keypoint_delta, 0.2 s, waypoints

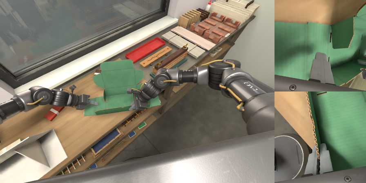R -38 691 350, -53 84 -8, -16 -1 99, 3. L -257 686 375, 59 76 27, 80 -60 -4, 0. Base. Head -11 56. Camera 737, 0 83 56, 100 0 0

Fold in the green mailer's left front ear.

R498509500498498501499499492 L479494467507504461508505455 B500500500
